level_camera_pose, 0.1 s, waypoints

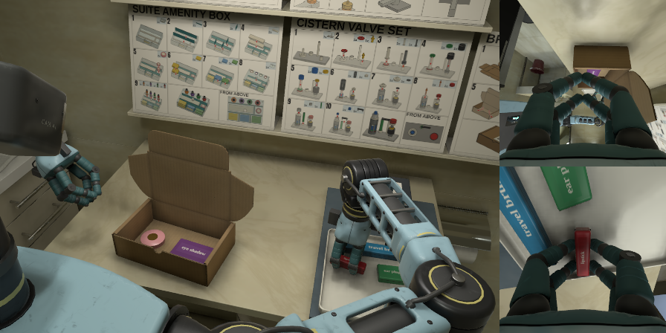R 223 658 642, 0 100 0, -43 0 -90, 14, tips 18 -15 130, 19 16 130, -19 15 130, -19 -15 130. L -333 556 726, 65 71 -27, 38 1 93, 0, tips 18 6 131, 19 -8 130, -19 -7 130, -19 6 130. Base. Camera 690, 1 55 84, 100 -2 0
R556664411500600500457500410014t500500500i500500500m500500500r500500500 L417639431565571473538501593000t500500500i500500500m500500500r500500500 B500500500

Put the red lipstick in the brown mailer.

R554653410500600500457500410000t500511496i500483493m500482493r500518493 Lt500496498i500503498m500503499r500497500
